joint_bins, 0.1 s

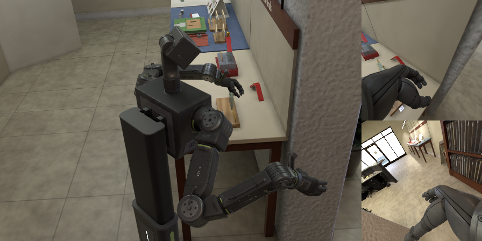R joints -55 18 82 135 80 -60 73, 234 -511 314, 79 39 -47, 27 -91 -30, 81, tips 13 -10 103, 18 89 104, 3 90 105, -11 90 102, -24 88 86. L joints 65 52 -69 120 45 -61 106, 533 93 284, 13 -65 -75, -94 -32 12, 25, tips 13 -20 105, 20 -57 106, 5 -59 105, -9 -34 55, -18 -33 50. Torso joints 868. Base. Camera -707 -1015 1246, 51 66 -55, 76 -65 -7

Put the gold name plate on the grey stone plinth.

128 128 128 128 128 128 128 255 128 128 128 128 128 128 128 128 128 128 128 128 128 128 128 133 127 118 122 125 130 110 67 128 127 128 128 129 128 128 128 128 128 128 128 128 128 128 128 128 128 128
